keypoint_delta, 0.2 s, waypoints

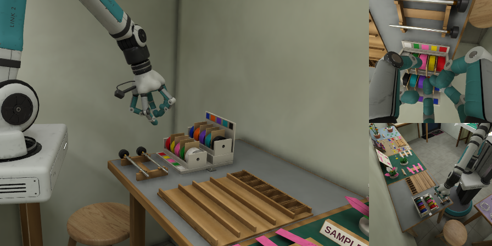R -68 299 1091, 34 94 8, 29 -18 94, 17, tips 0 -38 145, 26 -8 109, 6 1 134, -5 0 133, -26 -9 108. Base. Camera 448, 1 28 96, 100 -4 0

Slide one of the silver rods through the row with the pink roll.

R447513506515494503517496471t500500500i500500500m496502504r503503504l500500501 B500500500
